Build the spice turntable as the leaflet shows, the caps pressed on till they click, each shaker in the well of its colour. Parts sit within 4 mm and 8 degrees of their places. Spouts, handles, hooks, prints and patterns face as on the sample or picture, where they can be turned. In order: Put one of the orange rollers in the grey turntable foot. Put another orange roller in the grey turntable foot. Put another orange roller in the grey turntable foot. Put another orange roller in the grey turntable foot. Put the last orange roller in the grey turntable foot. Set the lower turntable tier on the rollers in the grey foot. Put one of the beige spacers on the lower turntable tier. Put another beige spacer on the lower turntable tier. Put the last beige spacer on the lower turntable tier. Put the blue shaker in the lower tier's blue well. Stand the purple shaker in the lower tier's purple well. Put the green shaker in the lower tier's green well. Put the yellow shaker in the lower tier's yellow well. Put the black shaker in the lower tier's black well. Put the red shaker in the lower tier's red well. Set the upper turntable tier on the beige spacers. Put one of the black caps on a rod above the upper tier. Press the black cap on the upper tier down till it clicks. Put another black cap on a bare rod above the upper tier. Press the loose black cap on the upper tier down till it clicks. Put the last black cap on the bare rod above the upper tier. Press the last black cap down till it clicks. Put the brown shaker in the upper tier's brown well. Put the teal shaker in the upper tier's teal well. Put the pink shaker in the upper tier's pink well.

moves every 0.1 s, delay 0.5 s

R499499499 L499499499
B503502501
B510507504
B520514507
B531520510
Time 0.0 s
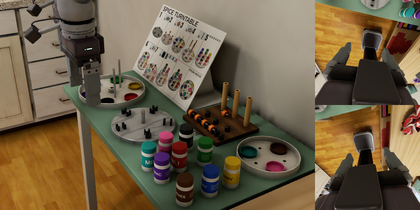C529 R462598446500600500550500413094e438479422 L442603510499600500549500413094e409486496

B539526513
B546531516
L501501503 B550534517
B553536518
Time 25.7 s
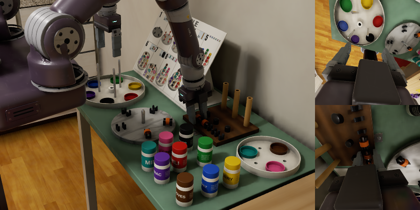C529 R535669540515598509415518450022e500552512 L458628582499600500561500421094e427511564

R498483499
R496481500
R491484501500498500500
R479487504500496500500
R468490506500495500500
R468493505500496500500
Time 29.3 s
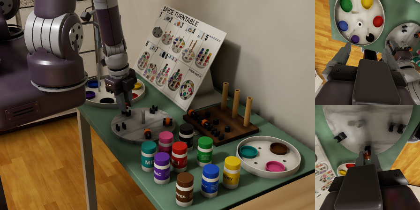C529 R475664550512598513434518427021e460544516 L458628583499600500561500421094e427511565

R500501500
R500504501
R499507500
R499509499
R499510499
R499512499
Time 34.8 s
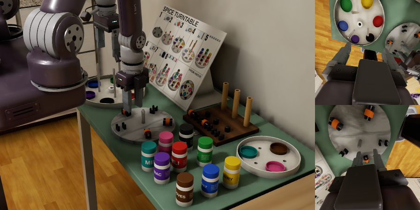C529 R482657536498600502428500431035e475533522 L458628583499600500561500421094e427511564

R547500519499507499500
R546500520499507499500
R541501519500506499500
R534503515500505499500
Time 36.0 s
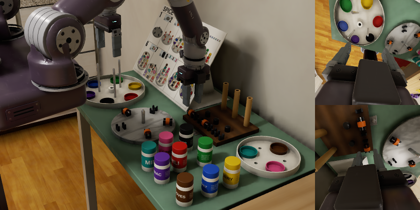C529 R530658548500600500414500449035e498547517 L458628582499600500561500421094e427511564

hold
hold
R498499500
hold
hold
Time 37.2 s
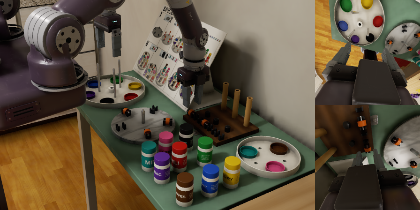C529 R530659548501600500414501449035e498548518 L458628582499600500561500421094e427511564

R499506499
hold
hold
R499499500500500500482
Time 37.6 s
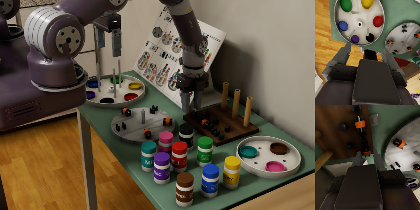C529 R529666548500600501413501450035e499552519 L458628583499600500561500421094e427511564

hold
hold
hold
hold
hold
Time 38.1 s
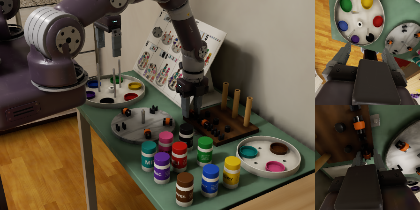C529 R529669548500600501413501450035e500555519 L458628582499600500561500421094e427511564

R499491499
R499483499500499501500
R498483499500495500500
R496487500500489500500
R494491501500485500500
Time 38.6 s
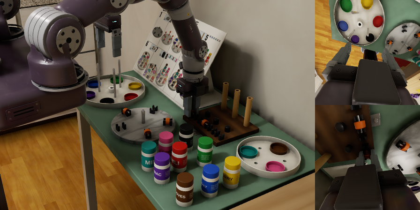C529 R529669548501600501413501450021e500555519 L458628583499600500561500421094e427511564

R492494501500482500500
R491496501500481500500
R490496502500481500500
R489497501500481500500
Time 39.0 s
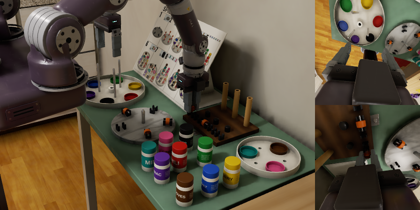C529 R529664548500600501415501447021e499551518 L458628582499600500561500421094e427511564

R489497501500481500500
R489498501500482500500
R489498501500482500500
R490498502501481500500
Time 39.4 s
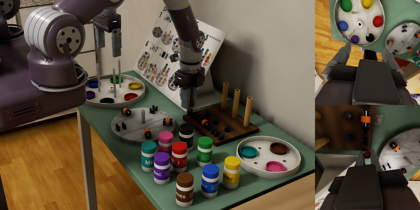C529 R526661549500600501431501428021e497548519 L458628583499600500561500421094e427511564

R490498501500481500500
R489499501500482500500
R489499501500481500500
R489499501500481500500
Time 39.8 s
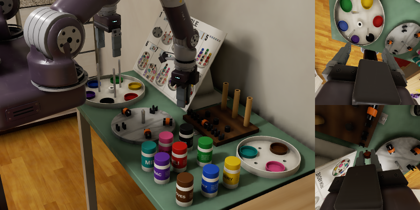C529 R522660549500600501454501411021e495546520 L458628582499600500561500421094e427511564

R489499501500482500500
R489499501500482500500
R490500501500481500500
R490500501500481500500
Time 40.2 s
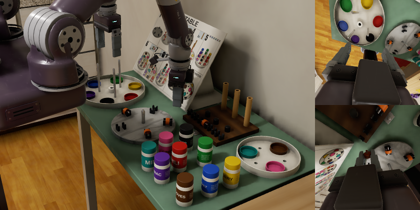C529 R517660550500600501481501402021e492545521 L458628582499600500561500421094e427511564

R489499502500481500500
R489499502500482500500
R489499501500482500500
R490500501500481500500
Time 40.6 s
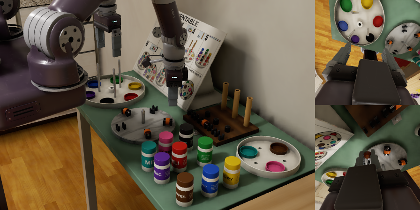C529 R513660551500600501509501400021e490544522 L458628583499600500561500421094e427511564

R490500501500481500500
R489500501500481500500
R489500501500482500500
R489501501500482500500
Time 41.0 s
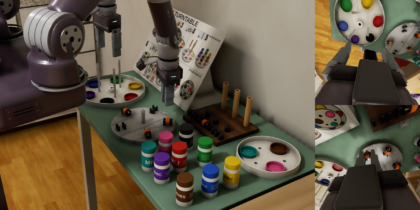C529 R509660552500600501536501407021e488543523 L458628583499600500561500421094e427511564

R489501502501481500500
R490501502501481500500
R491502501500482500500
R492504500500483500500
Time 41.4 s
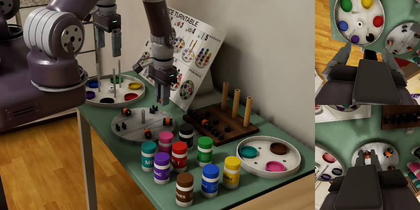C529 R504661553500600501562501421021e485542525 L458628583499600500561500421094e427511564

R494505500500486500500
R497504500500492500500
R499503500
hold
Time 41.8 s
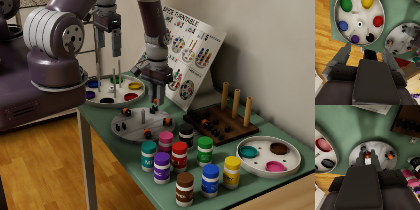C529 R500661554500600501581501442021e483542526 L458628583499600500561500421094e427511564

hold
hold
R500501499
R500504500
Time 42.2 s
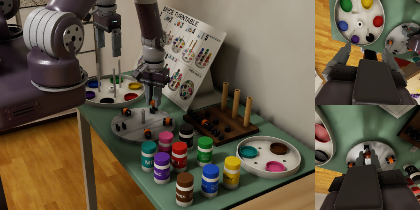C529 R497664554500600501591501459021e482544527 L458628583499600500561500421094e427511564

R500507500
R499508500
R499508499
R500507499
R500504499
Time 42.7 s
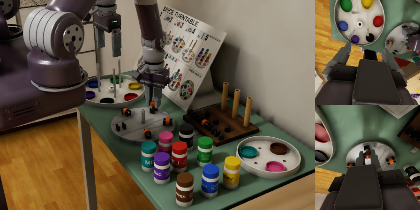C529 R497664554500600501591501459021e482545527 L458628583499600500561500421094e427511564

R499502499
hold
hold
R500499499
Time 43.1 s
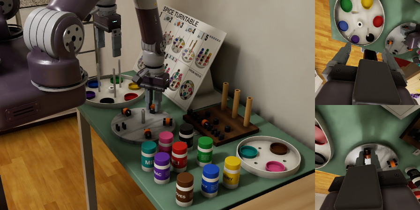C529 R497668554500600501591501459021e482548528 L458628583499600500561500421094e427511564

hold
hold
hold
R499499499500500500514
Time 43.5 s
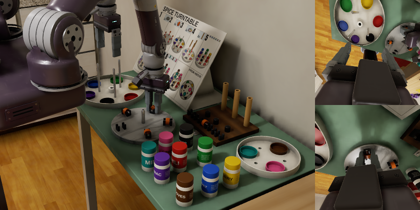C529 R498669554500600501591500459021e483549529 L458628582499600500561500421094e427511564

hold
hold
hold
hold
